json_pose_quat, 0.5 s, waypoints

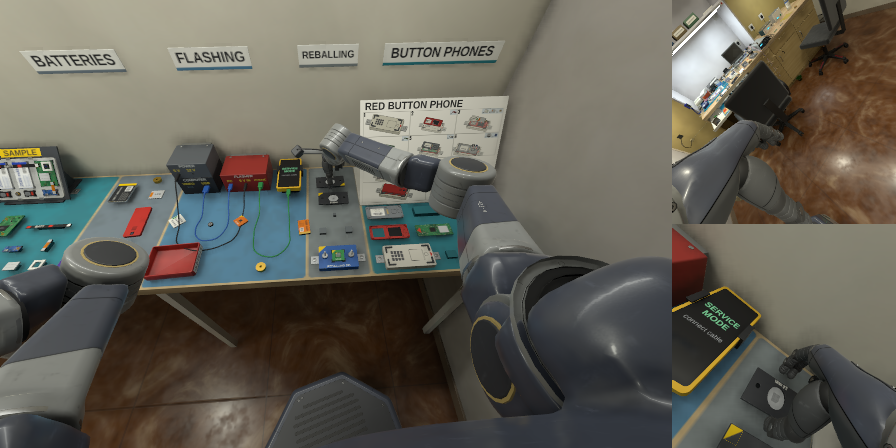R 720 -211 31, 0 0 -100, 97 -23 0, 62, tips 15 9 124, 24 85 126, 6 85 125, -10 40 66, -22 39 59. L 114 465 252, 2 1 -100, 77 -64 1, 96, tips 15 12 123, 21 -106 124, 4 -106 125, -13 -107 122, -28 -104 102. Base. Head -19 52. Camera 105 -24 591, 59 -20 -79, -32 -95 0
{"right": {"position": [0.720, -0.211, 0.031], "rotation": [0.002, 0.785, 0.619, 0.001], "gripper": 0.062, "thumb": [0.015, 0.009, 0.124], "index": [0.024, 0.085, 0.126], "middle": [0.006, 0.085, 0.125], "ring": [-0.010, 0.040, 0.066], "little": [-0.022, 0.039, 0.059]}, "left": {"position": [0.114, 0.465, 0.252], "rotation": [0.001, -0.904, -0.427, -0.011], "gripper": 0.096, "thumb": [0.015, 0.012, 0.123], "index": [0.021, -0.106, 0.124], "middle": [0.004, -0.106, 0.125], "ring": [-0.013, -0.107, 0.122], "little": [-0.028, -0.104, 0.102]}, "base": [0.000, 0.000, 0.000], "head": [-0.329, 0.900]}

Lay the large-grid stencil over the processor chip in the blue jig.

{"right": {"position": [0.720, -0.211, 0.016], "index": [0.023, 0.086, 0.126], "middle": [0.006, 0.086, 0.125], "little": [-0.021, 0.039, 0.060]}, "left": {"rotation": [0.000, -0.904, -0.427, -0.011]}, "head": [-0.327, 0.901]}
